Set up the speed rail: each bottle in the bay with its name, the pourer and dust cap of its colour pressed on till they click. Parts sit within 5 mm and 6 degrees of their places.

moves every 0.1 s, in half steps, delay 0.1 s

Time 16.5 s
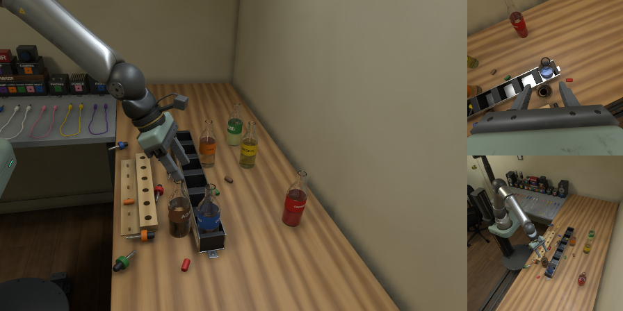C532 R477614411550587496492500400056e373517424

R463510508
R485516505
R498512502
R502508500
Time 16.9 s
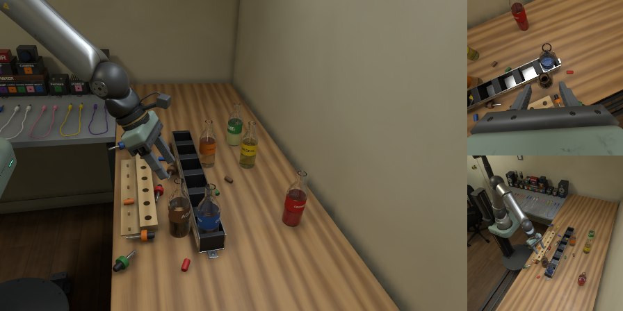C532 R470616412550587496492500400056e367513425

hold
R500500500
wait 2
R506510501
R512524502
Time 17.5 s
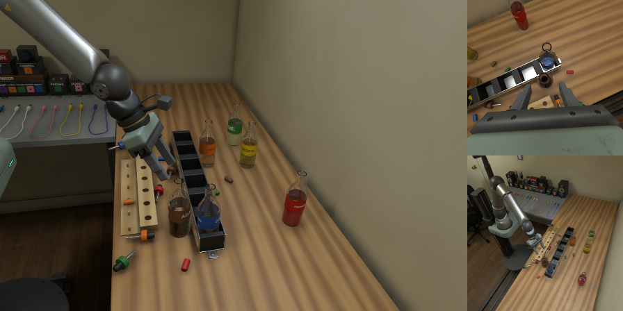C532 R470616412550587496492500400056e368514425

R519536503
R523542502500500498500
R522540500
R520534497
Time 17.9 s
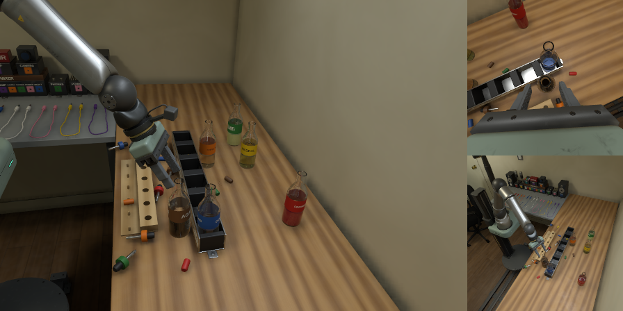C532 R474624413550587496492500400056e374517425

R514522498
R508514501
hold
hold
